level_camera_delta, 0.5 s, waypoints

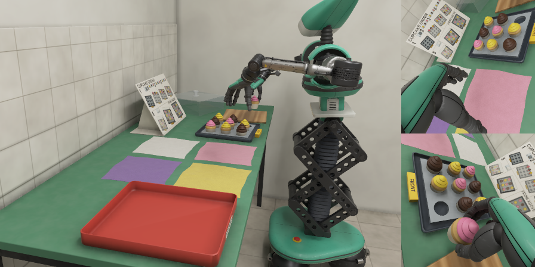R 314 444 2022, 0 100 1, -86 0 -51, 47, tips 15 15 125, 24 78 125, 6 77 126, -9 41 62, -21 40 56. L 180 352 1512, 0 100 -1, 52 -1 -85, 96, tips 15 12 123, 21 -106 124, 4 -106 125, -13 -107 122, -28 -104 102. Base. Camera 585, 1 30 95, 100 -2 0

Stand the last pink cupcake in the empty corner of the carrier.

R456530417499500500484t500503500i500497500m500497499r500500500l500500500 L500499499500498500500 B500500500
